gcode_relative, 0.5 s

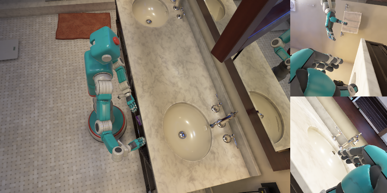R 181 -446 533, 41 22 -89, 85 28 46, 63, tips 10 -8 81, 14 69 82, 3 70 83, -8 70 80, -19 69 68. L 202 -220 470, 40 -63 -67, 17 77 -62, 36, tips 10 -11 82, 13 -58 85, 3 -56 83, -8 -59 80, -18 -60 71. Camera 63 -691 1679, 17 41 -90, 97 -21 9

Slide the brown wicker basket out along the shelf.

T1 G91 G1 X0.1 Y0.0 Z-13.8
T2 G91 G1 X-0.6 Y-0.2 Z-14.0 A0.0 B0.0 C0.0 S46.0
T2 M100 (thumb) -1.3 23.8 4.1
T2 M100 (index) 0.9 -8.2 -1.8
T2 M100 (middle) 0.0 -6.7 0.5
